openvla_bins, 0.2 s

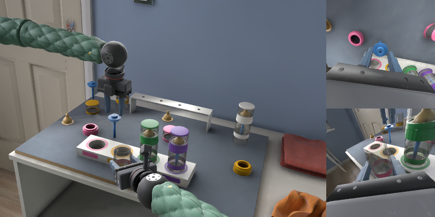R -122 162 990, -48 -22 85, 87 -17 46, 54. L -173 8 1167, -6 89 45, 93 21 -30, 42. Base. Camera 675, 6 -89 -45

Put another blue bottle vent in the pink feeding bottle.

128 128 128 128 128 128 115 127 133 131 128 128 128 97 128 128 128
